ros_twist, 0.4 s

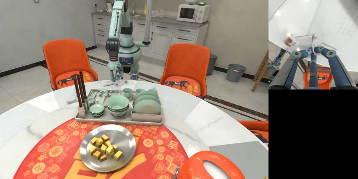R 544 -67 46, 0 0 -100, 9 -100 0, 2, tips 0 -6 147, 8 6 147, -8 6 148. Base. Camera 1498 46 569, -84 2 -54, 2 100 2

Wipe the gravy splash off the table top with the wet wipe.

twist: {linear: {x: -0.001, y: 0.015, z: 0.000}, angular: {x: 0.00, y: 0.00, z: 0.00}}
gripper: {position: 0.005}
thumb: {thumb_x: 0.000, thumb_y: 0.000, thumb_z: 0.000}
index: {index_x: 0.000, index_y: 0.000, index_z: 0.000}
middle: {middle_x: 0.000, middle_y: 0.000, middle_z: 0.000}
cmd_vel: {linear: {x: 0.000, y: 0.000}, angular: {z: 0.000}}
